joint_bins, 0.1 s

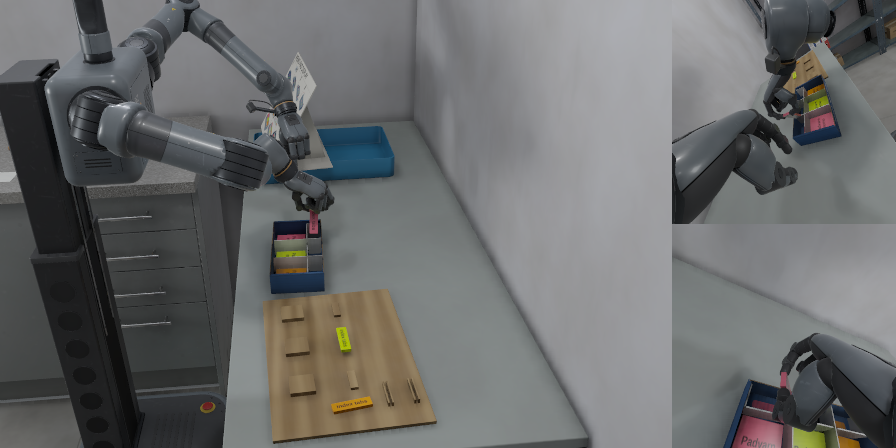R joints 71 33 -97 109 28 -77 128, 510 62 102, 3 18 -98, 96 -26 -1, 8, tips 17 29 107, 25 61 109, 6 45 64, -14 43 57. L joints 86 96 -106 126 126 -27 -51, 464 232 171, 4 -8 -100, -38 92 -8, 10, tips 17 -28 124, 25 -65 125, 6 -44 75, -13 -40 67. Torso joints 769. Base. Camera 454 -1511 909, 6 88 -47, 100 -9 -3

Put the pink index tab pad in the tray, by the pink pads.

125 126 126 124 125 130 129 0 128 128 128 128 128 128 128 128 128 128 128 128 128 128 128 128 128 128 128 26 128 128 128 128 128 128 128 128 128 128 128 128 128 128 128 128
